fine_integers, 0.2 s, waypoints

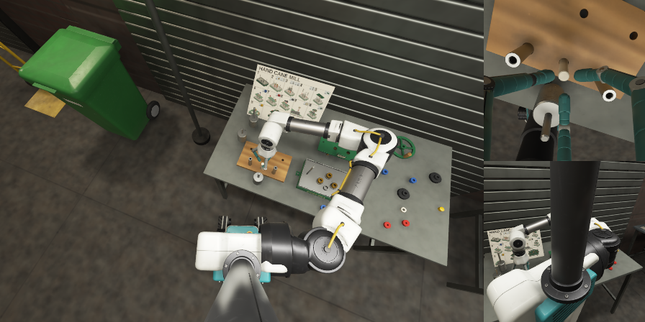R 428 -102 120, 0 0 -100, -47 -88 0, 28, tips 0 -20 200, 18 10 199, -17 10 199. Base. Camera 34 -6 1147, 36 1 -93, 3 -100 0
42797,-10194,11959,30461,-7624,-7,2780,0,-2038,19951,1773,1021,19941,-1734,1008,19926,0,0,0

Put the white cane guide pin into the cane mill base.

42890,-9996,9951,30431,-7757,-31,2849,0,-2089,19987,1798,1045,19950,-1763,1020,19934,-4,-3,0
